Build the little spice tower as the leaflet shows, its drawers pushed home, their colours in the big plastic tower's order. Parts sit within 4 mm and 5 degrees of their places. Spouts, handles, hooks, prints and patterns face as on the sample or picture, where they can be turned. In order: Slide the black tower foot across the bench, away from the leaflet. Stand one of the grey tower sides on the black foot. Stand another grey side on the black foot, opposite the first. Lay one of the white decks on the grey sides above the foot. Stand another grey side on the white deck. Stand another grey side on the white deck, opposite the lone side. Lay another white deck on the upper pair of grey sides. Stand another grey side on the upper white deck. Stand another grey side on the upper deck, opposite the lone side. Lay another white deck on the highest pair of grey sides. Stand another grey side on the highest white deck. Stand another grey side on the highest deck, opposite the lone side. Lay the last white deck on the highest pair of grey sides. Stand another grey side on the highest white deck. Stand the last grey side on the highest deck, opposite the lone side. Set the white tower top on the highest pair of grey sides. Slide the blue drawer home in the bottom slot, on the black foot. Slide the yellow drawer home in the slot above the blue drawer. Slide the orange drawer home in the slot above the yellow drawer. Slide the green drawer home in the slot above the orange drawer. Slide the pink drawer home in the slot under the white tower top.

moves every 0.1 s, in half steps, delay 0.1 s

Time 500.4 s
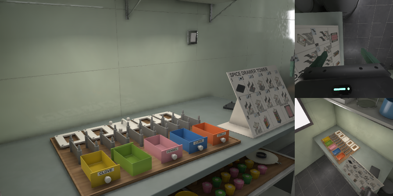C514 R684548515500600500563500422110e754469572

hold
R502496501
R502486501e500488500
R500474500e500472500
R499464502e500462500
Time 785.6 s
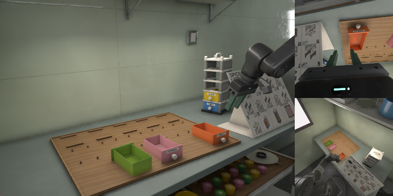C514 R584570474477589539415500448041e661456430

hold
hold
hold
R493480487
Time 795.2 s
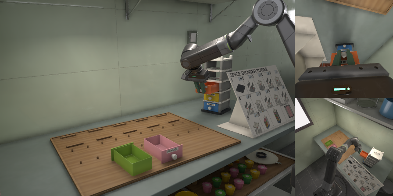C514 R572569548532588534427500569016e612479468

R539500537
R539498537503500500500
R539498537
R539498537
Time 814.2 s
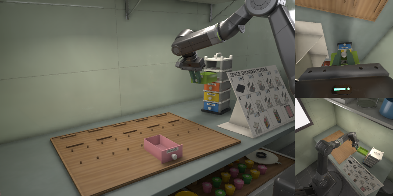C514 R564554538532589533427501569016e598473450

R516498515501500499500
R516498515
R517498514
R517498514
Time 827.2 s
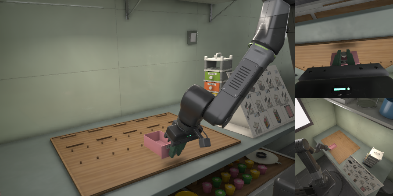C514 R522594430477589539415500448016e590469403

R526428569500518500500
R531438581501524501500
R532446588503528500500
R535452591501530499500
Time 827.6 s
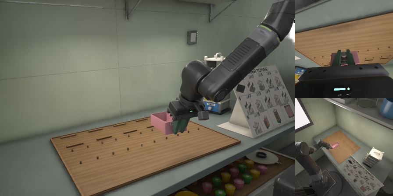C514 R527579444482589541408500460016e603463409

R535456591501532499500
R535458594503534500500
R537460592501534501500
R537462592501536501500
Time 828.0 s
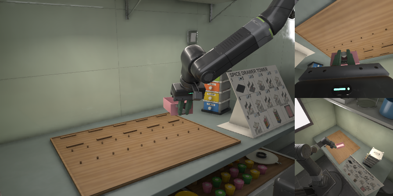C514 R535569464493589544401500483016e608461414

R537462592503536500500
R535464591501536499500
R537466589501536499500
R537466589503536500500
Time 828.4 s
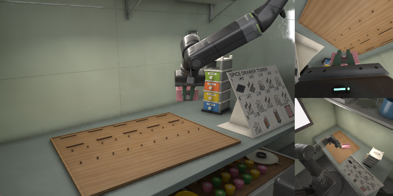C514 R543561484504590544400500510016e609461420

R535464591503536500500
R535464591501534499500
R535466591501534499500
R538464591503534500500
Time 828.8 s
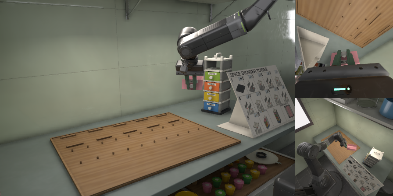C514 R550553504517589541407500536016e606463428

R538464591503532500500
R537462589500530500500
R534464587500526500500
R531466578503522500500
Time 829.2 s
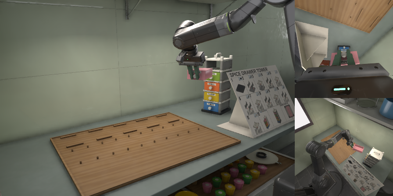C514 R558545524526590536419500558016e603467439

R524474559503516500500
R518482539501510499500
R510488518
hold
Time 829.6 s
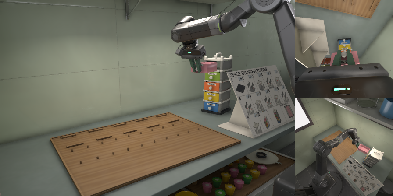C514 R564540538531589533427500569016e600471447

hold
hold
hold
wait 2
R501500496
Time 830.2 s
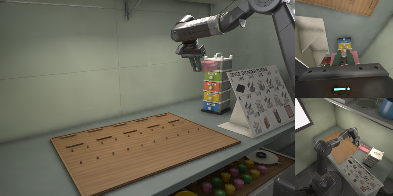C514 R564539539531589533427500569016e600471448

hold
hold
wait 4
R509498505
R514500511
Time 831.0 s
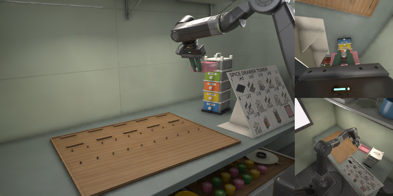C514 R564540538531589533427500569016e600471448

R516500515500502500500
R515498514
R516498512
R516498512503500500500
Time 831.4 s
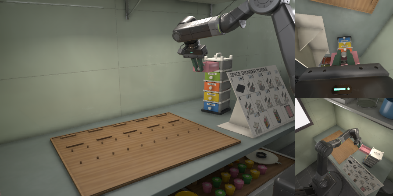C514 R567540542532589532428501569016e601471449

R513498509
R509498505
R507498504
R509498505
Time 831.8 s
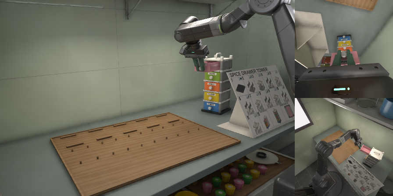C514 R569540544531589533428500569016e602471450

R509498505
R509498505
R509500505
R507500504
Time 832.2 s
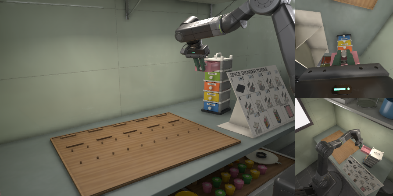C514 R570540545531589533428500569016e602471451

R507498504
R509498505
hold
hold
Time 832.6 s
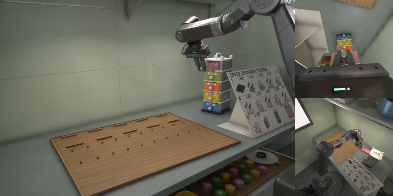C514 R571540546532589533428500569016e602472451

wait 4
R506498503
R509498505
R510498507
R509498505
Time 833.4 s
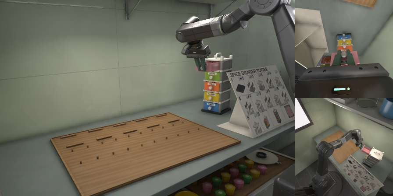C514 R572540547532589533428500569016e602472452

R509498505
R509498505
R509500505
R509500505
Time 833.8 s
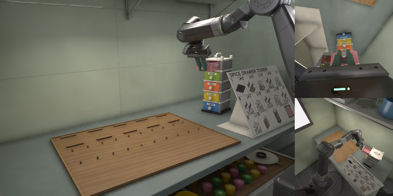C514 R573540548531589533428500569016e603472452

R509498505
R509498505
R510498507
R510498507
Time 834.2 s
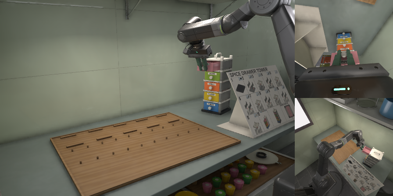C514 R574540549531589533428500569016e603472453

R509498505
R509500505
R509500505
R509500505
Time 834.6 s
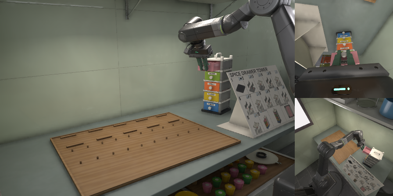C514 R575540550531589533428500569016e603472453

hold
R504498501
hold
hold
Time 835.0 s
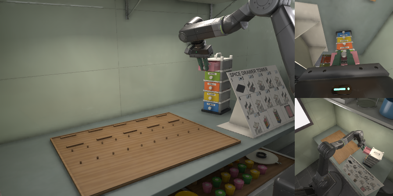C514 R576540551531589533428500569016e604472454

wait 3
R506500503
R507500504
R509500505
R509498505
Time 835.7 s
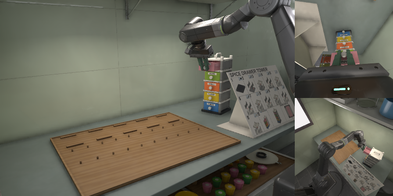C514 R576540552532589533428500569016e604472454

R509498505
R509498505
R510500507
R510500507
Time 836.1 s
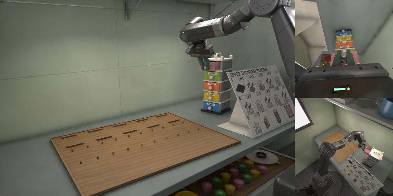C514 R577540553531589533428500569016e604473455

R509498505
R509498505
R509498505
R509498505501502499500
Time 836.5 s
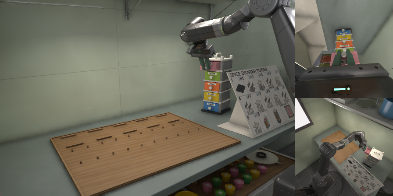C514 R579540554531589533428500569016e604473456

R509498505
R509498505
R509498505
R509498505
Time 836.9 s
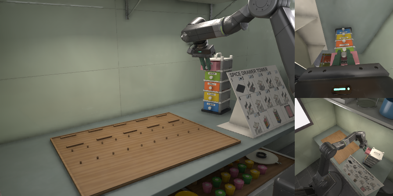C514 R580540555532589533428500570016e604473456

hold
hold
hold
hold
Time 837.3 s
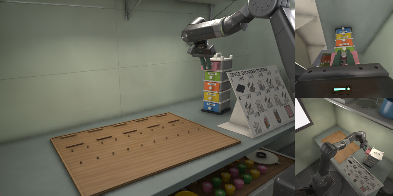C514 R580540556532589533428500570016e605473457

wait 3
R507498504
R512498508
R513500509501500499500
R513500509
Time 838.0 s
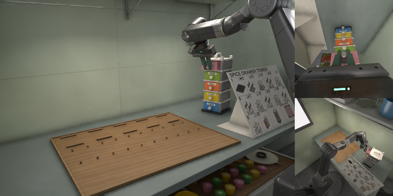C514 R581540557532589533428500570016e605474457

R513500509
R513498509
R513500509
R513500509
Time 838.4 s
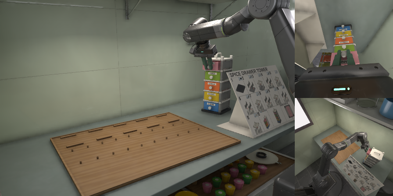C514 R583540559532589533428500570016e605474459

R513500509
R513500510
R513500510
R513500509501500499500
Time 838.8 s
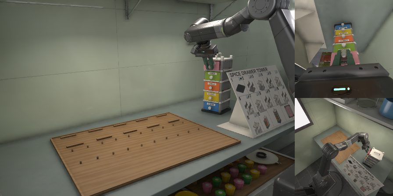C514 R585540561532589533428500570016e606474460

R513500509
R513500509
R513498509
R513498509
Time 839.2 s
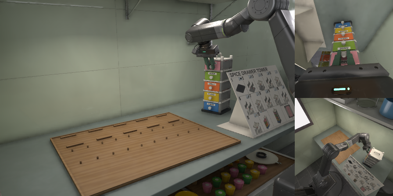C514 R587540563533588534428500569016e606475461

hold
R506500503
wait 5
R503500500500500500524
R503498500
R503498500
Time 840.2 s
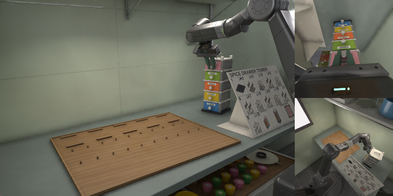C514 R588540564533588533428500569016e606475462

R501498499
R501498499
hold
hold
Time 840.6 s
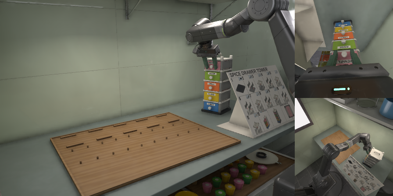C514 R588540564533588533428500569040e606475462

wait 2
R491486486
R477472472
R460466455
R447468442
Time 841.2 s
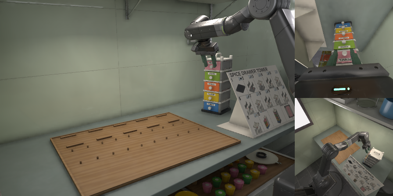C514 R585536560533588534428500569040e606474459

R444476439
R449484444
R462490456
R475492471
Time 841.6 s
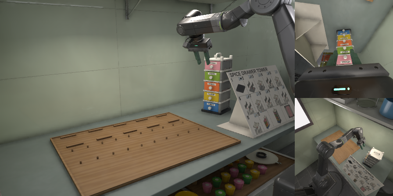C514 R573532548533588534428500569040e603472452

R490496485
hold
hold
hold
hold
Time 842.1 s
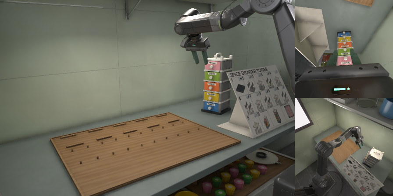C514 R570531545533588533428500570040e603471450

hold
hold
hold
hold
R500498497
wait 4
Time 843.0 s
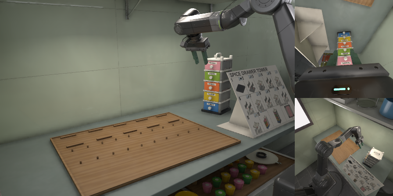C514 R570531545533588533428500570040e603471450

hold
hold
hold
hold
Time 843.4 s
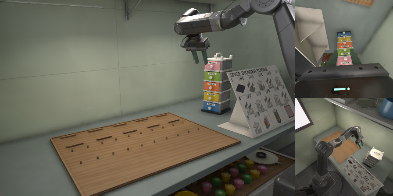C514 R570531545533588533428500570040e603471450

hold
hold
hold
hold
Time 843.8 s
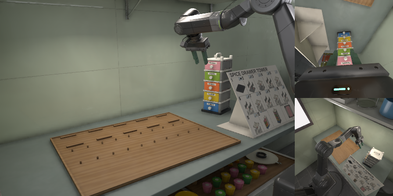C514 R570531545533588533428500570040e603471450

done
